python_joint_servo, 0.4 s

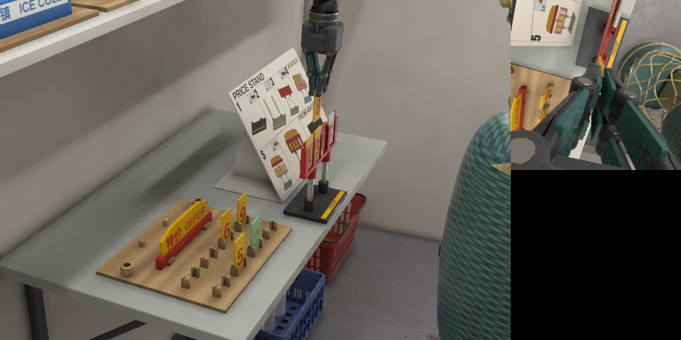R joints 162 39 40 117 -42 -77 134, 565 -192 310, 0 1 -100, -100 -6 0, 3. Torso joints 499. Base. Camera -29 1239 866, 42 -79 -45, -88 -47 2
arm.servo_j([2.819, 0.684, 0.696, 2.041, -0.739, -1.351, 2.347])
arm.gripper.move(0.003)
torso.move(0.499)
base.move(0.000, 0.000, 0.000)

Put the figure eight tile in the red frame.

arm.servo_j([2.806, 0.777, 0.717, 2.069, -0.810, -1.411, 2.364])
arm.gripper.move(0.000)
